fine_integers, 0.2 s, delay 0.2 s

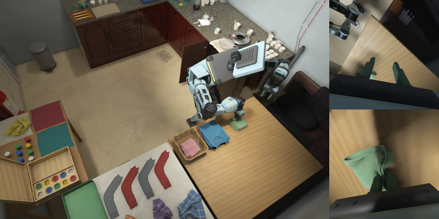R 463 -50 783, 29 0 -96, -96 2 -29, 12. L 432 241 910, 13 -22 -97, 87 50 0, 50. Base. Camera 1038 -1097 2361, -49 27 -83, 45 89 3
46288,-4994,78315,-20330,20820,-3006,1160,43179,24061,91043,14580,25244,-1825,5035,0,0,0

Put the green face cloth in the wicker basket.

46526,-5072,78924,-20470,20955,-2767,576,43221,24055,91032,14582,25249,-1829,5035,-2,4,-1
